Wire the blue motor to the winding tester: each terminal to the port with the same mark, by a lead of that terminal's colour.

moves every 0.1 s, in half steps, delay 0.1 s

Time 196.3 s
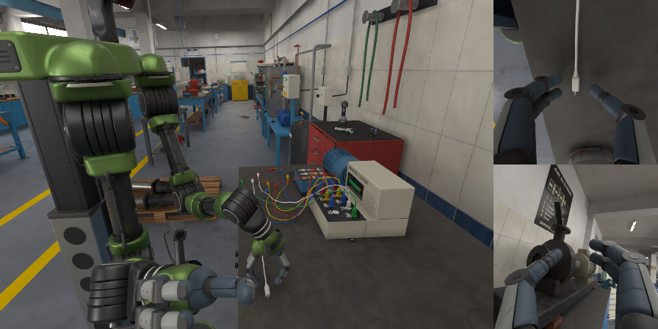C521 R491550292547442433412474460041t500471645i512528647m488528646e419623389 L510640388498600492600501496040t500529646i512472647m488472646e443611458

hold
L497510502t500495500i500505500m500505500
L497524502500502500500
L497534502t500495500i500505500m500505500
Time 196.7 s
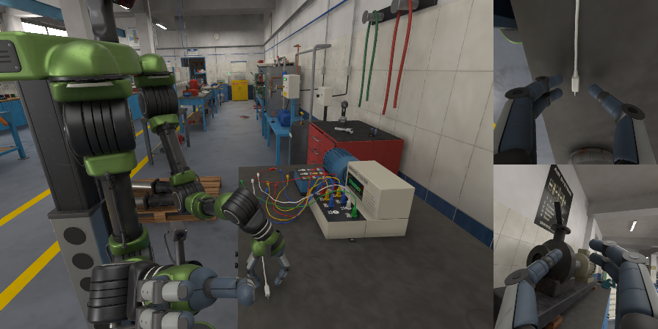C521 R491550292547442433412474460041t500471645i512528647m488528646e419623389 L510642388498600492600501496034t500526646i512475646m488475646e443611459

L497534502t500495500i500505500m500505500
L497524502t500495500i500505500m500505500
Lt500495500i500505500m500505500
Lt500495500i500505500m500505500
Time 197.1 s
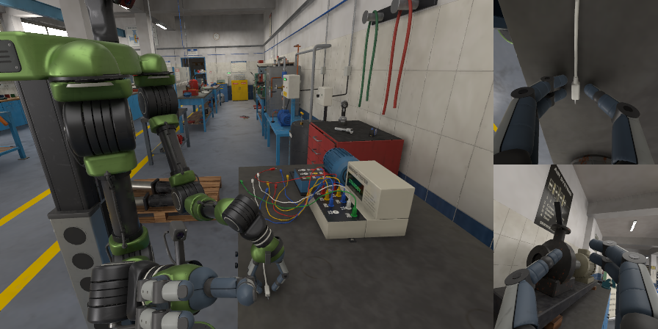C521 R491550292547442433412474460041t500471645i512528647m488528646e419623389 L510646388498600492600501495022t500520646i512481646m488481646e443611460

Lt500495500i500505500m500505500
Lt500495500i500505500m500505500
Lt500495500i500505500m500505500
Lt500495500i500505500m500505500
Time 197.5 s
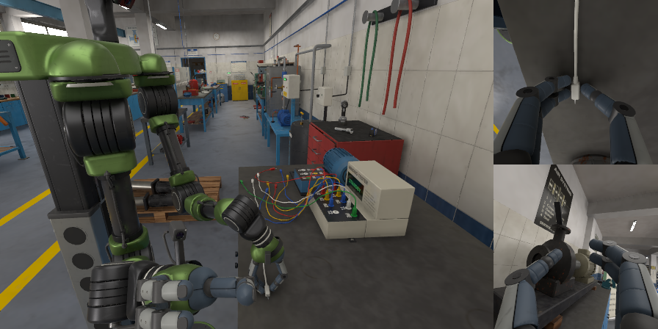C521 R491550292547442433412474460041t500471645i512528647m488528646e419623389 L509646388498600492600501495013t500516646i512485646m488486646e442611460

Lt500495500i500505500m500505500
Lt500499500i500501500m500501500
Lt500491496i500506497m500506497
Lt500484492i500512495m500512494
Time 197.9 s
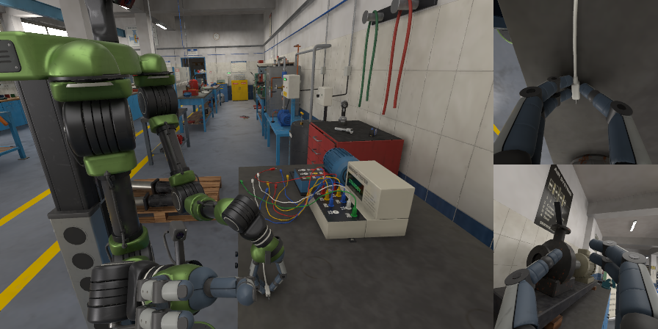C521 R491550292547442433412474460041t500471645i512528647m488528646e419623389 L510646388498600492600501495009t500514646i512487647m488488647e442611460

Lt500479489i500516493m500516492
Lt500481490
Lt500481490
hold
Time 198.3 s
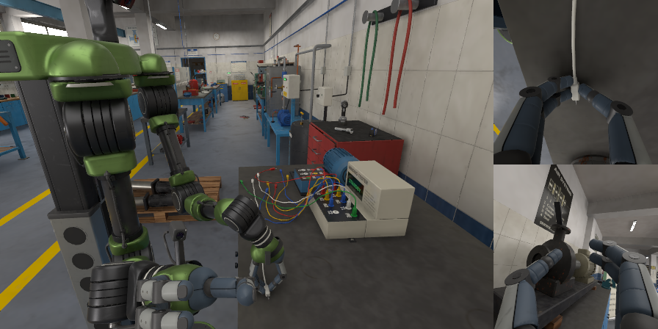C521 R491550292547442433412474460041t500471645i512528647m488528646e419623389 L509646388498600492600501495005t500511644i512488646m488489646e442611460

Lm500516493
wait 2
L498486504494502489500
L498466507489504478500
L502434513482508456500t500484492i500513494m500514494
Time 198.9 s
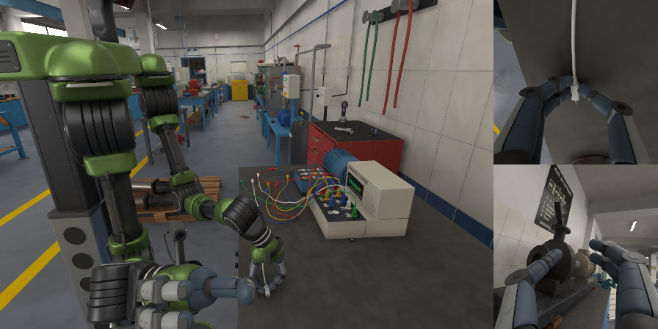C521 R491550292547442433412474460041t500471645i512528647m488528646e419623389 L509645388500600491600499495005t500511644i512488646m488488646e441613461

L508408524479510438500t500488495i500510496m500511496
L518394537485512424500t500486494i500511495m500512495
L528396547492512416500t500484493i500513495m500514494
L542404559505510414500t500482491i500515494m500516493
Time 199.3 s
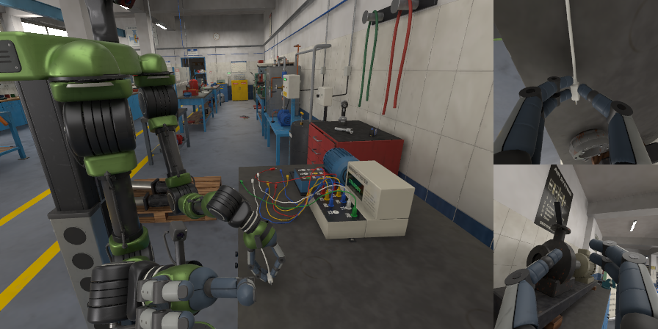C521 R491550292547442433412474460041t500471645i512528647m488528646e419623389 L512632391531593481594467491006t500511644i512488646m488488647e432618471

L551414567515508414500
L561426577526508415500t500482491i500515493
L565436583534506419500
L567444589545506424500
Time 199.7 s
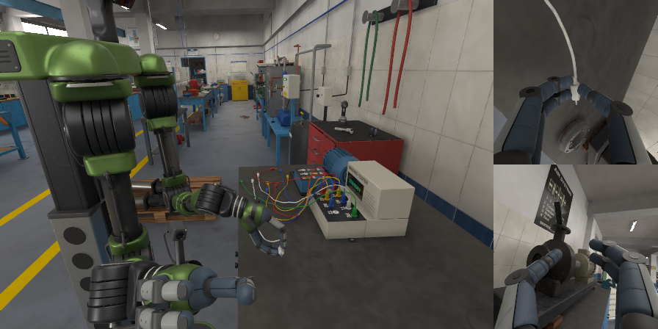C521 R491550292547442433412474460041t500471645i512528647m488528646e419623389 L520619400565574484573433484006t500511644i512488646m488488647e427621479

L570452593553504428500
L571462594561504434500
L571470594567504439500
L571480594573504447500
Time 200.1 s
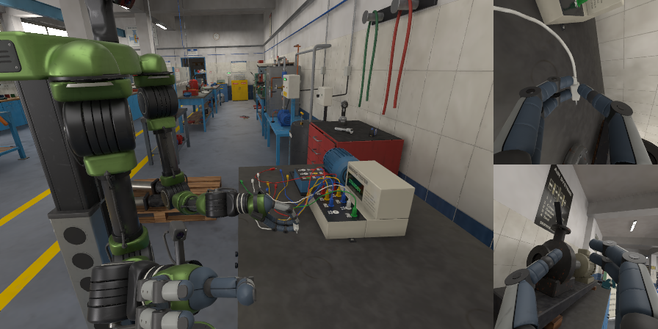C521 R491550292547442433412474460041t500471645i512528647m488528646e419623389 L534610416591542500538417458005t500511644i512488646m488488647e422623488

L573488593576502455500
L572498589577502462500
L573500583576500471500t500487494i500511496m500512495
L575508583579500478500t500488495
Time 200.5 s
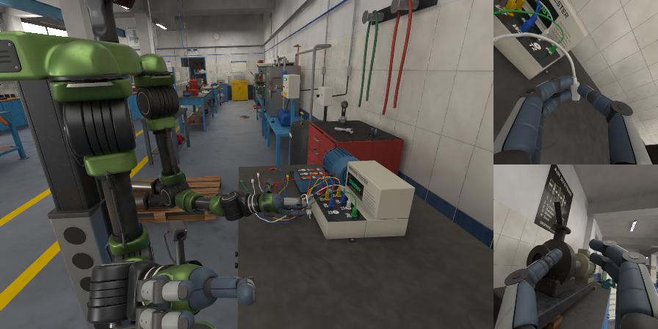C521 R491550292547442433412474460041t500471645i512528647m488528646e419623389 L545607429598518509519431430005t500511644i512488646m488488647e421623491

L582514589582498486500
L589522591584496492500
L593532593581494501500
L595542589576492508500t500486494
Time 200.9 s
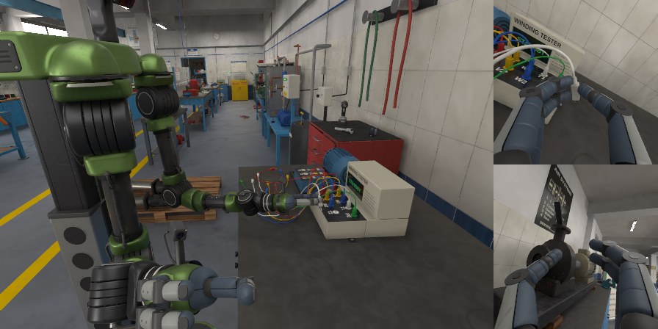C521 R491550292547442433412474460041t500471645i512528647m488528646e419623389 L559609444599501515514472405006t500511644i512488646m488488647e426622491

L589548578564492515500
L577550562549494516500t500484493i500513495m500514494
L557540542532496513500t500482491i500515493m500516493
L536528525518498511500
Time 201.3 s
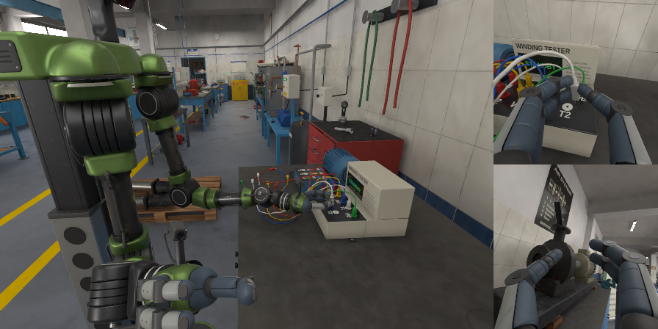C521 R491550292547442433412474460041t500471645i512528647m488528646e419623389 L573617456598502519519506402006t500511644i512488646m488488647e434621490

L517516512m500515493
Lt500488495i500511496m500512495
L500502503501500502500
hold
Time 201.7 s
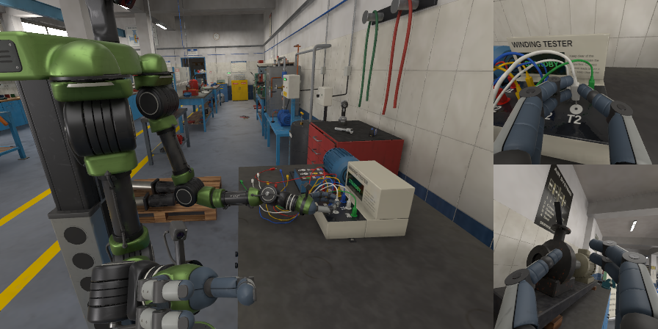C521 R491550292547442433412474460041t500471645i512528647m488528646e419623389 L577620458598505520519513403006t500511644i512488646m488488647e436620489

hold
L498502501503500500500
L498506501506500501500t500484492i500513494m500514494
L498512501t500483492i500514494m500515494
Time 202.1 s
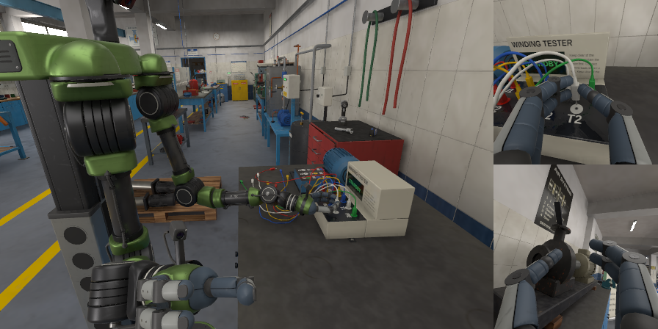C521 R491550292547442433412474460041t500471645i512528647m488528646e419623389 L577620458598505520519514403006t500511644i512488646m488488647e437620489

L497516500
L497518500
L498516501m500515493
L497512502
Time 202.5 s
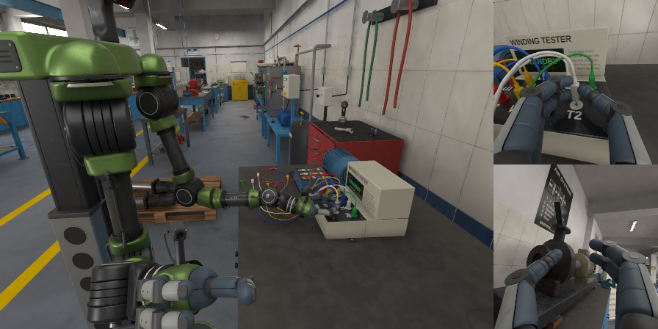C521 R491550292547442433412474460041t500471645i512528647m488528646e419623389 L577623458598505520519515403006t500511644i512488646m488488647e437620489

hold
Lt500481490i500516493m500517492
Lt500479488i500518491m500519491
Lt500476487i500520491m500521490
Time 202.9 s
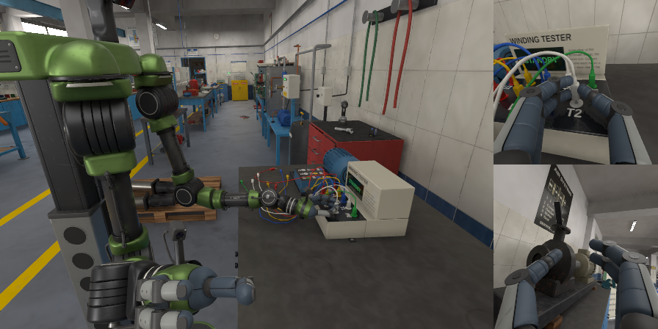C521 R491550292547442433412474460041t500471645i512528647m488528646e419623389 L577624458598505520519515403005t500511644i512488646m488488646e436620489

Lt500477487
hold
L498502501t500476486i500521490
L498512501500500503500m500522489
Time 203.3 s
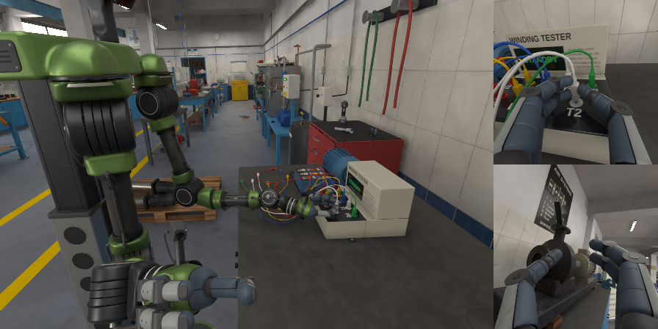C521 R491550292547442433412474460041t500471645i512528647m488528646e419623389 L577624458598505520519515403005t500510644i512488646m488488647e436620489

L498522501501500504500
L498530501
L498534501500500507500t500476486
L500532503
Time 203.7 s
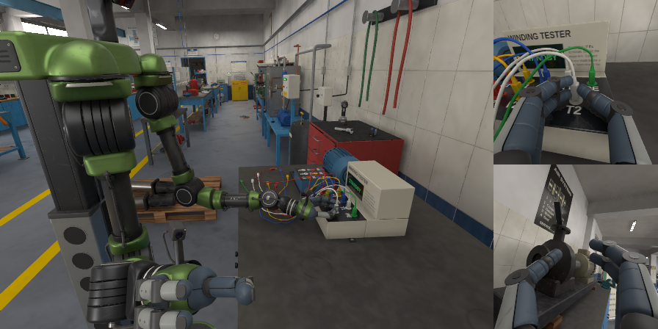C521 R490550292547442433412474460041t500471645i512528647m488528646e419623389 L577626458598505520519516403005t500510643i512488646m488488647e437620489

L500530503
hold
hold
L500518503500502503500
L498508504498502501500
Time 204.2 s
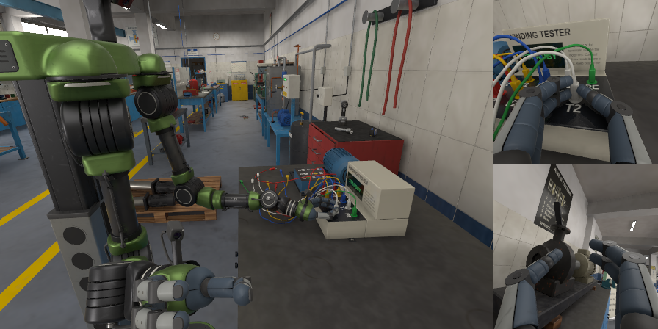C521 R490550292547442433412475460041t500471645i512528647m488528646e419623389 L577626458598505520519516403005t500510643i512488646m488488647e437620489

L498502504497500500500
L498498504
hold
hold
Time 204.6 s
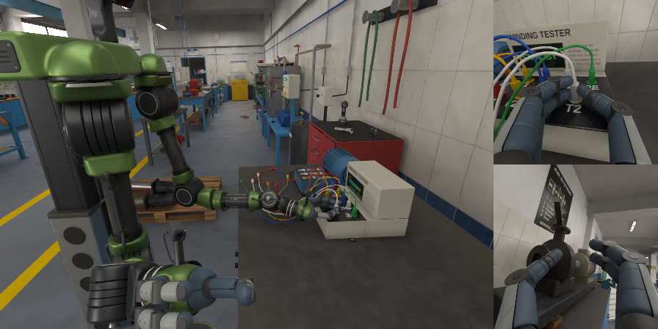C521 R491550292547442433412474460041t500471645i512528647m488528646e419623389 L577626458598505520519516403005t500510643i512488646m488488647e437621489

hold
hold
R497486502502498499500 L498498501t500479488i500518491m500519490
R497470502503494498500 Lt500494496i500505496m500506496
R498444504508490497500 Lt500512501i500490500m500490499
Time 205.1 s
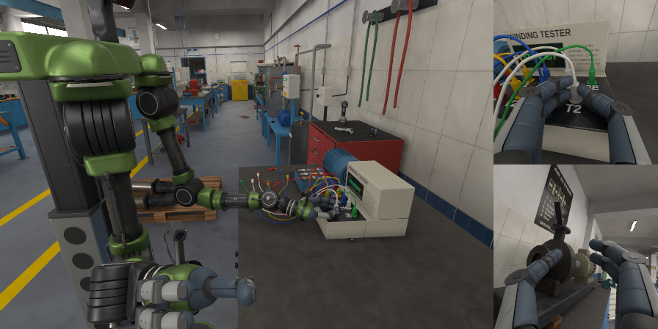C521 R491549292547442433412475460041t500471645i512528647m488528646e420623388 L577626458598505520519515403005t500510643i512488646m488488646e437620489

R501426504512486496500 L494496499t500519502i500484501m500485500
R509420506516482498500 L476490495500502497500t500520503i500483502m500483501
R518428507522480499500 L450484490499506496500t500511502i500490501m500490501
R530450507527478502500 L405486484499510496500t500503500i500497500m500497500
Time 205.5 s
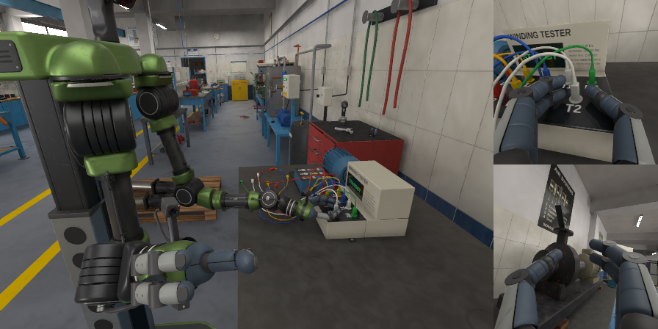C521 R492540292550445434414478453041t500471645i512528647m488528646e423623381 L576625458598505520519515403034t500527645i512475647m488475646e436621489

R540476510533476508500 L366488481499512496500t500499500
R548502511538478511500 L342484499498510494500
R548522511542478513500 L340470530498506494500
R548536514545482516500 L368454574497496492500
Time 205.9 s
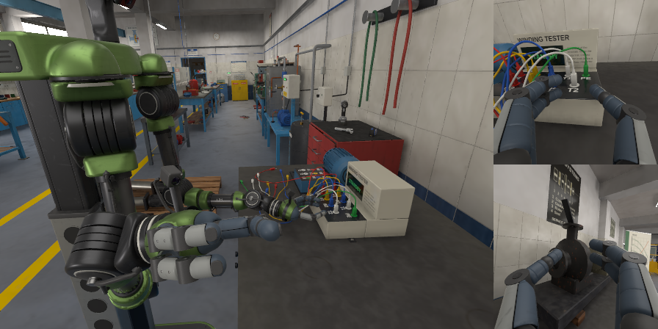C521 R499536293561460432423486438041t500471645i512528647m488528646e428621370 L556623455599503514513514402040t500529646i512472647m488472646e414623496

R546544515546482518500 L403438613497484490500
R545550516544486519500 L439432641498474487500
R543552518546488521500 L461430657496466485500
R538554521546490521500 L473432663496462485500
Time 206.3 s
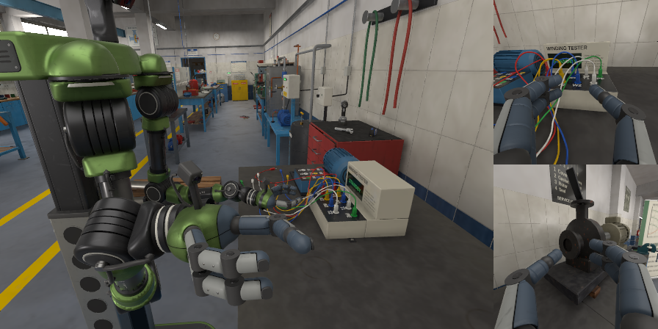C521 R507543295570484431430496429041t500471645i512528647m488528646e431621366 L540614473598498521521512403040t500529646i512472647m488472646e398622500

R535554524547490520500 L477434665498460487500
R532554526547492520500 L476436668499460486500
R530554527548494521500 L473438670499458486500
R527554530547498522500 L470438670500458487500
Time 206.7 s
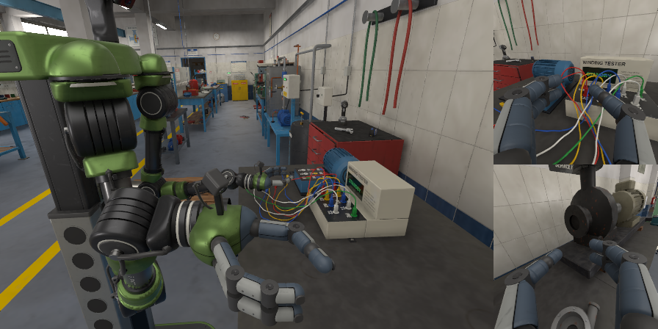C521 R513553299574509434433507426041t500471645i512528647m488528646e435620364 L537603499591492541541508409040t500529646i512472647m488472646e393621497

R527552530547498522500 L465440669500456487500
R526554531547500522500 L458440667500456487500
R526552531547502522500 L449442666502456486500
R524552532547504522500 L443442663502456486500
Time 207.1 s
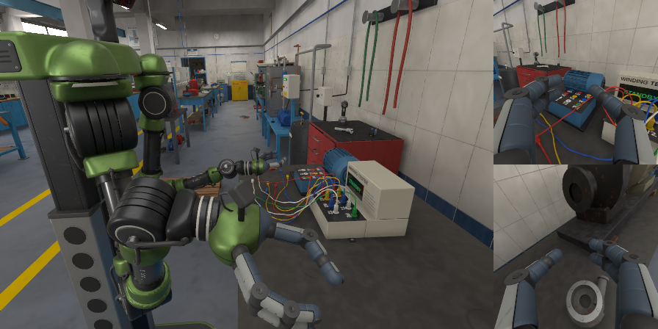C521 R518563303572535440432517429041t500471645i512528647m488528646e439618361 L531593525579486560561505421040t500529646i512472647m488472646e394621492

R523550530547506522500 L434442662503456488500
R523548530548506524500 L426442658505456486500
R523548530548508524500 L418442654505456486500
R523548530546508525500 L409444649506456488500
